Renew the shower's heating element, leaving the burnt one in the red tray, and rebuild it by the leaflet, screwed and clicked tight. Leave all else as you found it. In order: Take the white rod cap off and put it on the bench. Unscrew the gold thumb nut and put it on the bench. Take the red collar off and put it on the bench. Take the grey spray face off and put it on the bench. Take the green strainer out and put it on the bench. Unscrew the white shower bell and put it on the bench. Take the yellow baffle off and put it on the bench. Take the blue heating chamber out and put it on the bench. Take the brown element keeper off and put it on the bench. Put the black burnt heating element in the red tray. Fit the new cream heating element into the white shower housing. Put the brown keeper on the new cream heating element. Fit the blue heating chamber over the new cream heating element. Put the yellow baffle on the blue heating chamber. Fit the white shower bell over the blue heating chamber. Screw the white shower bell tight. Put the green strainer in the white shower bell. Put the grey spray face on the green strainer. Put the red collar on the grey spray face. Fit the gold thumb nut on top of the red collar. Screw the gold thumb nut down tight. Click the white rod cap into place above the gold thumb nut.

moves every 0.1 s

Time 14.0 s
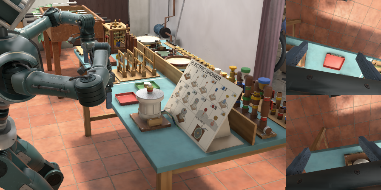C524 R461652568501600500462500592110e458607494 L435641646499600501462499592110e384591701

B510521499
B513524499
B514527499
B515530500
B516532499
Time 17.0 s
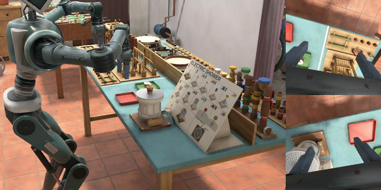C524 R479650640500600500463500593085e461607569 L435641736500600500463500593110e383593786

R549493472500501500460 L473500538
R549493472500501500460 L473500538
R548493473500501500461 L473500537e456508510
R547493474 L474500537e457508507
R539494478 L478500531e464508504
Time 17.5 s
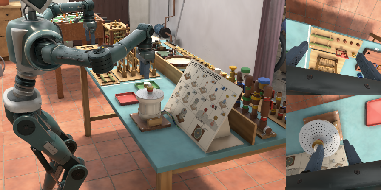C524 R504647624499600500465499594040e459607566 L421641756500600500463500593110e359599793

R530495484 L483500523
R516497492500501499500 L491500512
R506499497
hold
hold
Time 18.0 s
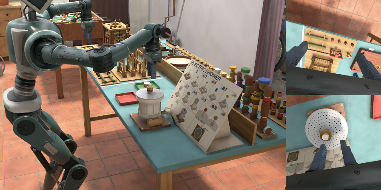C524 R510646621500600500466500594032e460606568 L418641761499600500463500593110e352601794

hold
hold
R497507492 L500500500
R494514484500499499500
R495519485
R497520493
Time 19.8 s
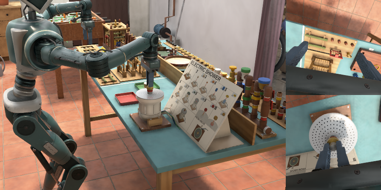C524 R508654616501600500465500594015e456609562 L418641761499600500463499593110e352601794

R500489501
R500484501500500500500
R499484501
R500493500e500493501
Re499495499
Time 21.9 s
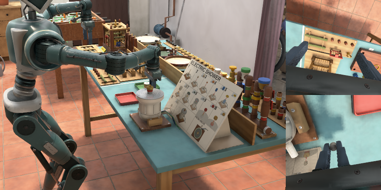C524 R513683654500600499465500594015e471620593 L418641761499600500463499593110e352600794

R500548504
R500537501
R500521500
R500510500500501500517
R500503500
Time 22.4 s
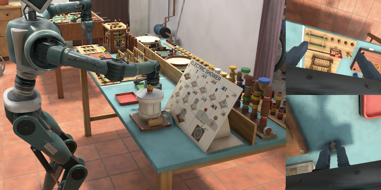C524 R513700655500600500465500594018e470628597 L418641761499600500463499593110e352600794

R500500500500500500500
hold
hold
R500500500
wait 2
R500490500500513500500
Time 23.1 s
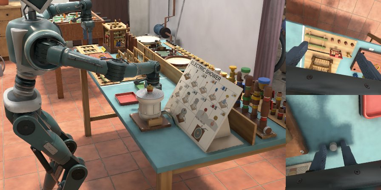C524 R513700655500600500465500594032e470628597 L418641761499600500463500593110e352600794

R500479500500528500516
R500470500500539500500
R500466499500545500500
R501464499500549500500e502481495
R500464499500549501500e502483497
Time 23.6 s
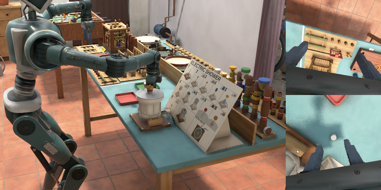C524 R513684655501600500535500594048e471621594 L418641761499600500463499593110e352601794

R501464498500549501500
R503465496500550501500
R505467492500550500500
R506469487500550500500
R504474483500549501500
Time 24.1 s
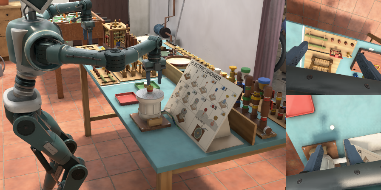C524 R515666652500600500596500528048e471614591 L418641761499600500463500593110e352601794

R502477479500549501500
R499479476499549500500
R497481474499549500500
R496483472500549500500
R495484471500549501500
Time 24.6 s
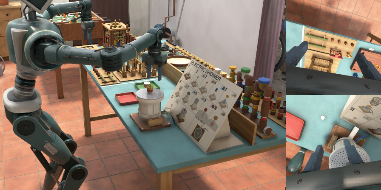C524 R514655639500600500581500441048e467610581 L418641761499600500463500593110e352601794

R494485470500549501500
R493486470499549500500e488494476
R492486468499550500500e487492476
R492488469500549501500
R494495473500549501500
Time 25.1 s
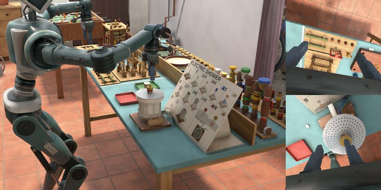C524 R510647622500600500502500400048e460608568 L418641761499600500463500593110e352601794

R495504480500548500500
R496516488500547500500
R498524494500543501500
R500524498500529501500
R501518499500515500460
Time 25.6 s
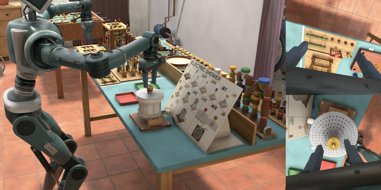C524 R508655616500600501432500427048e457611563 L418641761499600500463500593110e352601794

R500511500499506500460
R499504500500501500460
R500501501500500500466
hold
hold
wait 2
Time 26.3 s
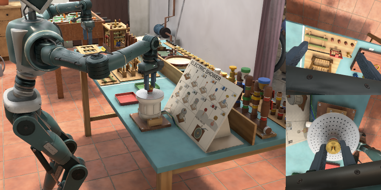C524 R508658616500600500428500431030e457611562 L418641761499600500463499593110e352601794

R500501501500477500500
R500501501500454500500
R500501501500445500500e500498499
R500500501501444500500
R500500501501443500500
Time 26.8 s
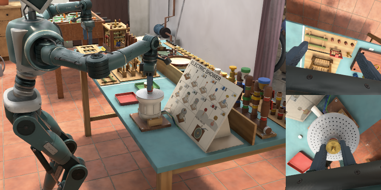C524 R508658616500600500493500400030e457611563 L418641761499600500463499593110e352601794

R500500501501443500500
R500500501501443500500
R500500501501444500500
R500500501501445500500e501497499
R500500501501444500500
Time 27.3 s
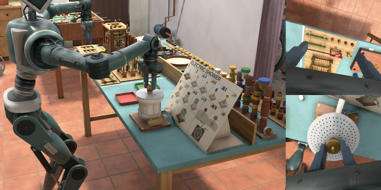C524 R508658616500600499582500443030e457611563 L418641761499600500463499593110e352601794

R500500501501444500500
R500500501501445500500
R500500501501444500500
R500500501501444500500
R500500501501444500500
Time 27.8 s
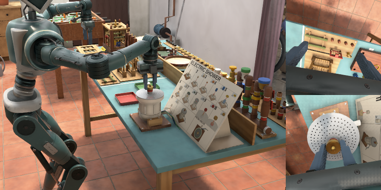C524 R508658616500600499591500542030e457611563 L418641761499600500463499593110e352600794

R500500501501444500500e500498499
R500500501501445500500
R500500501501444500500
R499500501501444500500
R499500501501444500500
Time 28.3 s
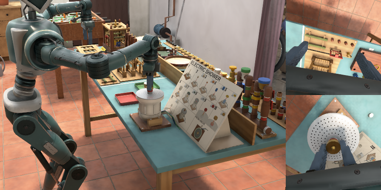C524 R508658616500600499511501599030e457611563 L418641761499600500463499593110e352600794

R499500501501444500500
R499500501501448500510
R499500501501468500506e500497499
R500500501501488500500
hold
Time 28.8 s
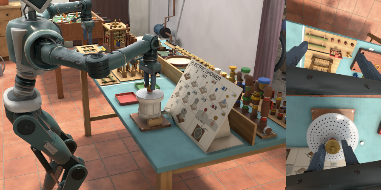C524 R508657616500600500444500583036e457611563 L418641761499600500463500593110e352600794

hold
hold
R500500500500524500500
R500500500500548500500
R500500499500558501500
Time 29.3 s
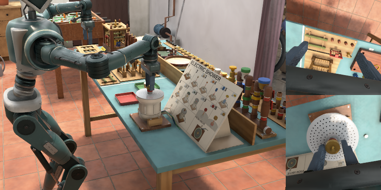C524 R508658616501600500475500597036e457611562 L418641761499600500463500593110e352600794

R500500499500559501500
R500500500499559500500
R500500501499558500500e501498500
R500500500500557500500
R500500500500558500500
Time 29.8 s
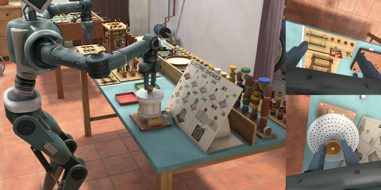C524 R508658616500600500574500568036e457611563 L418641761499600500463500593110e352600794

R500500500500559501500
R500500500500559501500
R500500500500558500500
R500500500500558500500e500498498
R500500500500558500500
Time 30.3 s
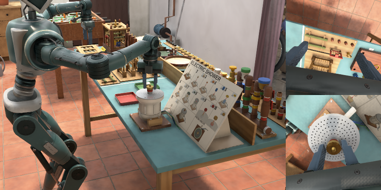C524 R508658616500600500594500467036e457611563 L418641761499600500463499593110e352601794

R500500500500559500500
R500500500500559500500
R500500500500559501500
R499500500500559501500
R500500500499558500500e501498500
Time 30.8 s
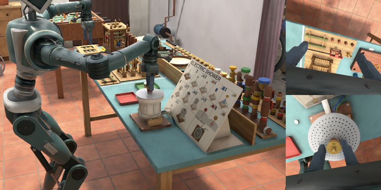C524 R508658616500600501514501401036e457612563 L418641761499600500463500593110e352601794

R500500500499558500500
R500500500500558500500
R500500500500558501500
R500500500500559501500
R500500500500558500500e501498500
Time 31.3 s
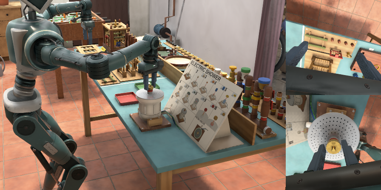C524 R508658616500600500419500441036e457612563 L418641761499600500463499593110e352601794

R500500500500558500500
R500500500500558500500
R500501500500554501463
R500500500500535501500
hold
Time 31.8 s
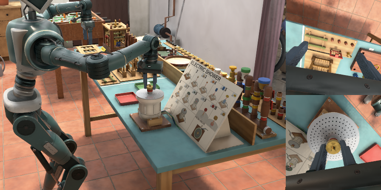C524 R508658616500600500405500530030e457612562 L418641761499600500463499593110e352601794

R500500500500502500500
R500500500500496500500
R500499500500476500500
R500499500500454500500e501497499
R500499500500443500500
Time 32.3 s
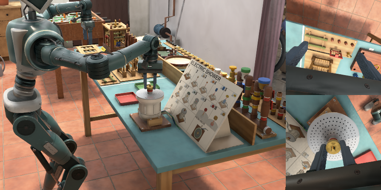C524 R508658616500600500400500498030e457611562 L418641761499600500463499593110e352601794

R500499500500442499500
R500499500500442499500
R500499500501442499500
R500499500501442499500
R500499501501442499500e501497499
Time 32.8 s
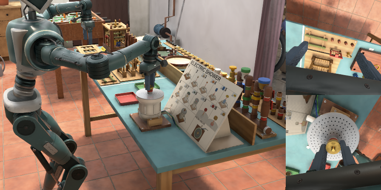C524 R508658616499600500455499411030e457612563 L418641761499600500463500593110e352601794

R501499501501442499500
R501499501501442499500
R501499501501442499500
R501499501501441500500
R500499501501442500500
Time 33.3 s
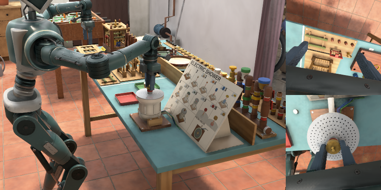C524 R508658616500600499557499418030e457611563 L418641761499600500463499593110e352600794

R500499501502441500500
R500499502502441500500e500498498
R500499502501441500500
R500499502501441500500
R500499502501442500500
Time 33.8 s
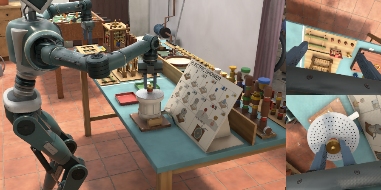C524 R508658615500600499599500512030e457611563 L418641761499600500463499593110e352601794

R500499502501441500500
R500499502501441500500
R499499502501441500500e500498499
R499499502501441500500
R499499501501442500500
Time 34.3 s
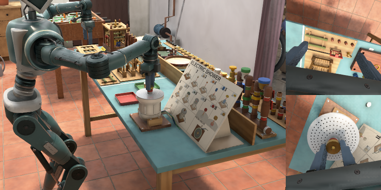C524 R509658616501600499535500594030e457611562 L418641761499600500463499593110e352600794

R499499501501442500500
R499499501501442500500
R499499501501445500510e500498499
R499499501501465500507
hold
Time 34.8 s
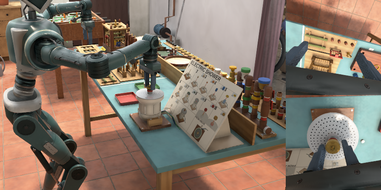C524 R508657616501600500445500584039e456611562 L418641761499600500463500593110e352600794

R500501500500498501500
hold
hold
hold
R500500500500524500500
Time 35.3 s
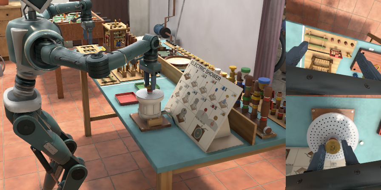C524 R508657616500600500444500583037e457611563 L418641761499600500463500593110e352600794

R500500500500549500500
R500500499500558500500
R500500499500558500500
R500500500500558500500e501498500
R500500500500559501500
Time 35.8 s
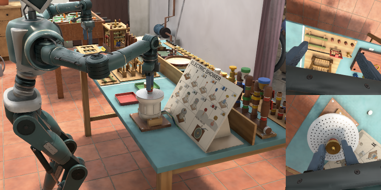C524 R508657616500600500539500592037e456611562 L418641761499600500463500593110e352600794

R500500500500558501500
R500500500500559501500
R500500500499559500500
R500500500499559500500
R500500501500558500500e500498499
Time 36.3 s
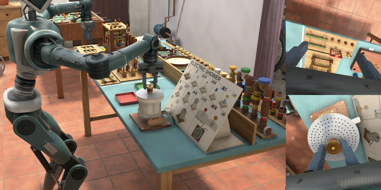C524 R508657616500600499600500508037e457612563 L418641761499600500463500593110e352600794

R500500500500558500500
R500499500500558500500
R500500500500558500500
R500500500500558500500
R500500500500557501500
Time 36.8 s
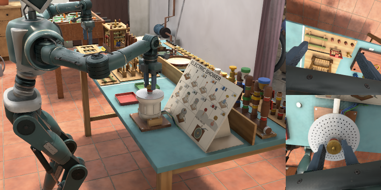C524 R508657616500600500555500416037e457611563 L418641761499600500463500593110e352600794

R500500500500558501500e500498499
R500500500500558500500
R500500500500558500500
R500500500500559501500
R500500500499559501500
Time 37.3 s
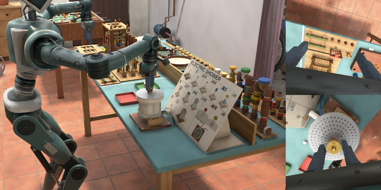C524 R508657616500600501452500412037e457611562 L418641761499600500463500593110e352600794

R500500500499559500500
R500500500500559500500e500498499
R500500500500559500500
R500500500500559501500
R500500500500554501463
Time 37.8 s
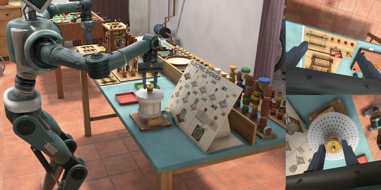C524 R508657616500600500400500502037e457611562 L418641761499600500463500593110e352600794

R500500500500534500500
hold
hold
R500500500500496500500
R500500500500476500500
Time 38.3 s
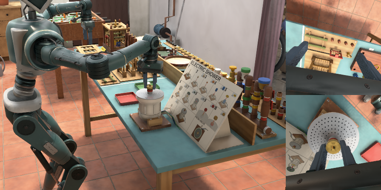C524 R508657616500600500405500530030e457611562 L418641761499600500463500593110e352600794

R500500500500454500500e500497499
R500500500500444499500
R500500500500442499500
R500500500500442499500
R500500500500442499500
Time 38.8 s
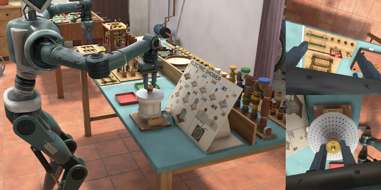C524 R508657616500600500421500438030e457611563 L418641761499600500463500593110e352600794

R500500500501441499500
R500500501501442499500
R501500501501441499500e500498499
R501500501501441500500
R501500501501441500500
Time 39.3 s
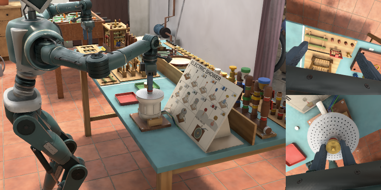C524 R508657616499600499519499402030e457611563 L418641761499600500463500593110e352600794

R501500501501442500500
R500500501501442500500
R500500501502442500500
R500500502502441500500e500498498
R500500502501441500500
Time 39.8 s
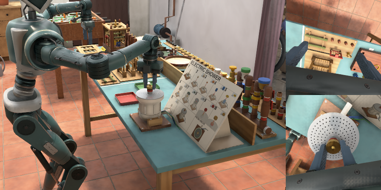C524 R508657615500600499595500470030e457611563 L418641761499600500463499593110e352600794

R500500502501441500500
R500500502501441500500
R500500502501441500500
R500500502501442500500
R499500502501442500500e500498499
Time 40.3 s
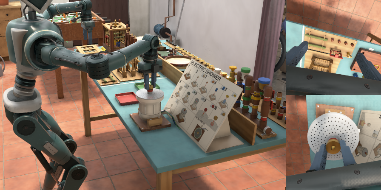C524 R508657615500600499571500570030e457611563 L418641761499600500463499593110e352600794

R499500502501442500500
R499500501501441500500
R499500501501441500500
R499500501501441500500
R499500501501446500510
